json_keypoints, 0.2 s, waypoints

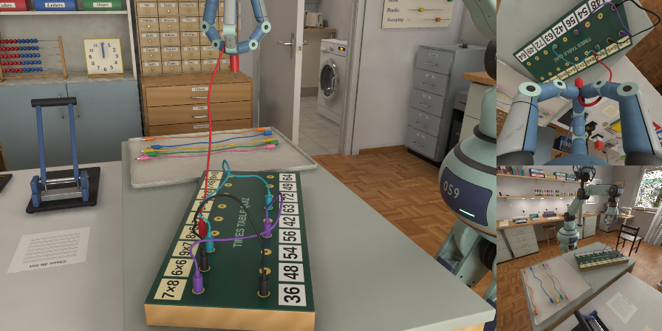R 607 35 355, 1 0 -100, 98 20 1, 3, tips 0 -10 131, 9 5 131, -8 3 131. Base. Camera 759 701 436, -24 -90 -37, -97 26 0
{"arm": {"points": [605.9, 35.5, 475.1, 595.8, 32.7, 355.0, 618.2, 37.1, 355.2], "thumb": [0.0, -9.5, 130.6], "index": [8.9, 5.0, 131.2], "middle": [-7.8, 3.5, 131.2]}, "base": [0.0, 0.0, 0.000]}

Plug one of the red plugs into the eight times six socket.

{"arm": {"points": [618.7, 11.1, 485.6, 613.9, 8.5, 365.3, 633.4, 12.7, 366.1], "thumb": [0.0, -5.6, 128.2], "index": [1.9, 1.1, 126.5], "middle": [-0.6, 0.0, 125.3]}}
